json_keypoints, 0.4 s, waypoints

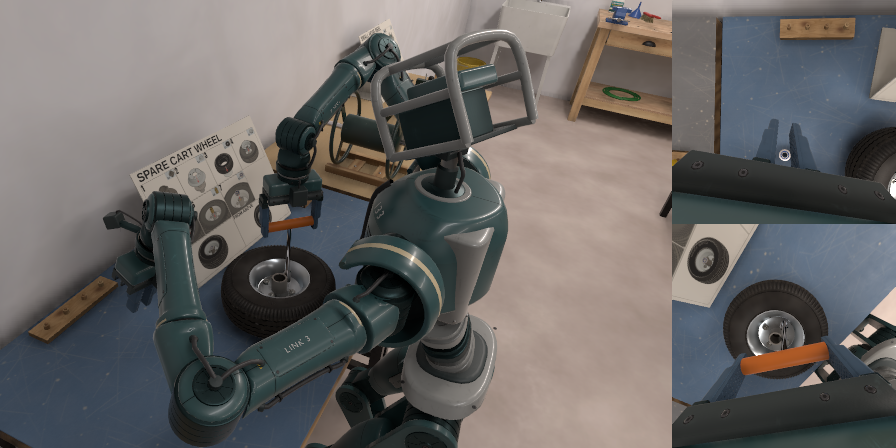R 320 20 209, 0 0 -100, -66 -75 0, 100. L 445 335 192, 32 9 -94, -16 -98 -14, 17. Base. Camera -83 836 844, 29 -78 -56, -91 -40 10
{"right": {"points": [319.0, 19.6, 329.4, 359.3, 64.6, 209.7, 279.9, -24.9, 209.1]}, "left": {"points": [407.0, 324.2, 304.9, 442.4, 316.6, 189.0, 448.2, 352.8, 194.3]}, "base": [0.0, 0.0, 0.000]}

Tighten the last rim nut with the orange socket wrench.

{"right": {"points": [319.1, 19.6, 329.4, 362.7, 68.5, 209.7, 276.5, -28.8, 209.1]}, "left": {"points": [407.0, 324.2, 305.0, 442.4, 316.6, 189.1, 448.2, 352.8, 194.4]}, "base": [0.0, 0.1, 0.000]}
